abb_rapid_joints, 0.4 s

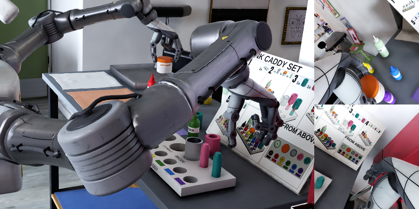R joints 63 103 -36 104 -86 77 -151, 528 -428 173, 0 0 -100, 100 -9 0, 62, tips 12 12 134, 26 90 135, 7 89 135, -11 43 71. L joints 84 73 -57 98 87 -73 27, 711 310 171, 1 1 -100, -94 34 -1, 49, tips 13 -17 134, 26 -83 135, 6 -83 135, -11 -46 60. Torso joints 486. Base. Camera -56 -1136 525, 44 85 -31, 90 -44 6
T_ROB_R: MoveAbsJ [62.5,102.7,-36.4,104.1,-86.3,76.8,-150.7], vmax, fine, tool0;
T_ROB_R: g_MoveTo 61.7;
T_ROB_R: Set_thumb [12.2,11.6,134.2];
T_ROB_R: Set_index [25.8,89.7,135.4];
T_ROB_R: Set_middle [6.6,89.3,135.1];
T_ROB_R: Set_ring [-10.8,43.2,71.5];
T_ROB_L: MoveAbsJ [84.4,72.8,-56.6,97.9,86.9,-73.3,26.7], vmax, fine, tool0;
T_ROB_L: g_MoveTo 49.5;
T_ROB_L: Set_thumb [13.1,-17.1,133.8];
T_ROB_L: Set_index [25.7,-82.6,135.4];
T_ROB_L: Set_middle [6.2,-82.9,135.2];
T_ROB_L: Set_ring [-10.9,-46.4,60.0];
Set_torso [485.6];
Set_base [0.0,0.0,0.0];

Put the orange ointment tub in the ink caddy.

T_ROB_R: MoveAbsJ [62.6,102.7,-36.4,104.0,-86.3,76.8,-150.7], vmax, fine, tool0;
T_ROB_R: Set_thumb [12.5,12.2,134.3];
T_ROB_R: Set_index [25.8,89.1,135.4];
T_ROB_R: Set_middle [6.6,89.2,135.1];
T_ROB_R: Set_ring [-10.8,43.2,71.6];
T_ROB_L: MoveAbsJ [85.7,72.2,-56.0,111.0,84.5,-76.0,41.0], vmax, fine, tool0;
T_ROB_L: g_MoveTo 34.5;
T_ROB_L: Set_thumb [14.0,-37.3,130.4];
T_ROB_L: Set_index [24.6,-71.4,133.5];
T_ROB_L: Set_middle [6.0,-72.6,132.4];
T_ROB_L: Set_ring [-10.9,-46.3,60.3];
